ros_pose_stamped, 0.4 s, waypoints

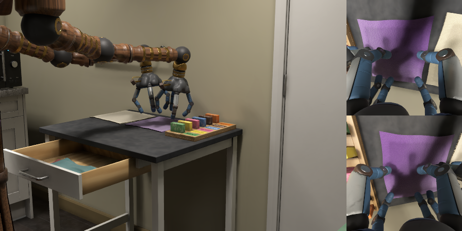R 886 -104 894, 0 21 -98, 71 69 15, 100, tips 0 -60 179, 60 0 179, 0 59 179, -60 0 179. L 886 25 895, 0 -21 -98, -71 69 -15, 99, tips 0 59 179, 60 0 179, 0 -60 179, -59 0 179. Base. Camera -778 -1557 1327, 74 64 -20, 66 -75 0
right_pose: {position: {x: 0.8864, y: -0.1038, z: 0.8943}, orientation: {x: -0.382, y: -0.918, z: -0.097, w: 0.042}}
right_gripper: {position: 0.0998}
right_thumb: {thumb_x: 0.0000, thumb_y: -0.0599, thumb_z: 0.1791}
right_index: {index_x: 0.0595, index_y: -0.0001, index_z: 0.1792}
right_middle: {middle_x: -0.0001, middle_y: 0.0594, middle_z: 0.1791}
right_ring: {ring_x: -0.0596, ring_y: -0.0001, ring_z: 0.1791}
left_pose: {position: {x: 0.8856, y: 0.0255, z: 0.8950}, orientation: {x: 0.384, y: -0.918, z: 0.096, w: 0.040}}
left_gripper: {position: 0.0995}
left_thumb: {thumb_x: 0.0000, thumb_y: 0.0594, thumb_z: 0.1787}
left_index: {index_x: 0.0598, index_y: -0.0001, index_z: 0.1790}
left_middle: {middle_x: 0.0001, middle_y: -0.0597, middle_z: 0.1786}
left_ring: {ring_x: -0.0593, ring_y: 0.0003, ring_z: 0.1790}
base: {forward: 0.0000, left: 0.0000, turn_left: 0.000}

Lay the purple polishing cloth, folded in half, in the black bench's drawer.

right_pose: {position: {x: 0.8859, y: -0.1034, z: 0.8518}, orientation: {x: -0.382, y: -0.918, z: -0.097, w: 0.041}}
right_thumb: {thumb_x: 0.0000, thumb_y: -0.0596, thumb_z: 0.1791}
right_index: {index_x: 0.0594, index_y: -0.0001, index_z: 0.1791}
right_middle: {middle_x: -0.0001, middle_y: 0.0593, middle_z: 0.1791}
right_ring: {ring_x: -0.0595, ring_y: -0.0001, ring_z: 0.1790}
left_pose: {position: {x: 0.8860, y: 0.0265, z: 0.8509}, orientation: {x: 0.384, y: -0.917, z: 0.096, w: 0.041}}
left_gripper: {position: 0.0996}
left_thumb: {thumb_x: 0.0000, thumb_y: 0.0595, thumb_z: 0.1787}
left_index: {index_x: 0.0597, index_y: -0.0001, index_z: 0.1789}
left_middle: {middle_x: 0.0001, middle_y: -0.0595, middle_z: 0.1786}
left_ring: {ring_x: -0.0594, ring_y: 0.0003, ring_z: 0.1789}
base: {forward: 0.0002, left: 0.0000, turn_left: 0.000}
